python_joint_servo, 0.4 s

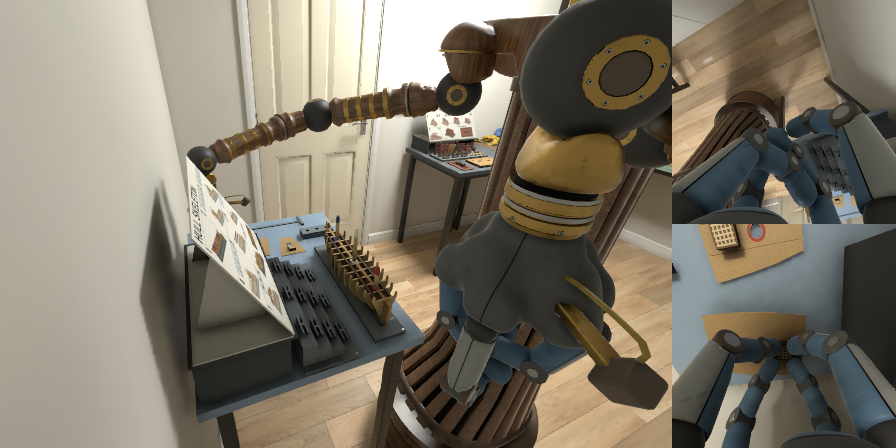R joints 46 77 -97 65 81 -78 -16, 811 -420 60, 0 0 -100, 80 59 0, 18, tips 0 -18 176, 20 -1 177, 0 19 177, -21 -1 177. L joints 73 93 -79 115 98 -99 -117, 582 411 356, -1 0 -100, 94 35 -1, 5, tips 0 17 167, -25 0 113, -1 -7 177, 15 0 151. Torso joints 381. Base. Camera 812 545 645, -36 -80 -49, -92 39 4
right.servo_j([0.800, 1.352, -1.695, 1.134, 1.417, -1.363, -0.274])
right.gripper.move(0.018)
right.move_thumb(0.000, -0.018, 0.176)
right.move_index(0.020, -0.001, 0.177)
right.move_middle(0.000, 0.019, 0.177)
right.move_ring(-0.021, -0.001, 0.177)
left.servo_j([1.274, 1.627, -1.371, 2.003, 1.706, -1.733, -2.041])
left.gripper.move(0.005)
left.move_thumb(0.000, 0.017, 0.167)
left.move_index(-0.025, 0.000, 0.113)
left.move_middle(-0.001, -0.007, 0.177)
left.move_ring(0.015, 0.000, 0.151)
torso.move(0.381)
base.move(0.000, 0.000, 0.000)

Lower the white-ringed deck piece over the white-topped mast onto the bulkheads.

right.servo_j([0.974, 1.436, -1.675, 1.475, 1.448, -1.456, -0.137])
right.gripper.move(0.003)
right.move_thumb(0.000, -0.011, 0.172)
right.move_index(0.004, 0.000, 0.168)
right.move_middle(0.000, 0.005, 0.169)
right.move_ring(-0.006, 0.000, 0.169)
left.servo_j([1.273, 1.627, -1.372, 2.002, 1.705, -1.732, -2.042])
left.gripper.move(0.006)
left.move_thumb(0.000, 0.018, 0.170)
left.move_index(-0.026, 0.000, 0.113)
left.move_middle(0.000, -0.008, 0.177)
left.move_ring(0.018, 0.000, 0.149)
